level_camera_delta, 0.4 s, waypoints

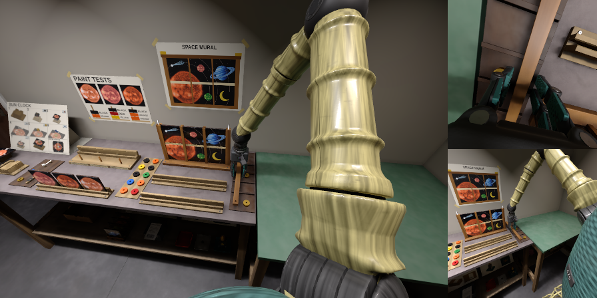R 77 644 655, 0 100 1, -99 0 14, 45. Base. Head -38 37. Camera 661, 0 60 80, 100 0 0

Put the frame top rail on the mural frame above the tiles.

R500500500500501500460 B500500500
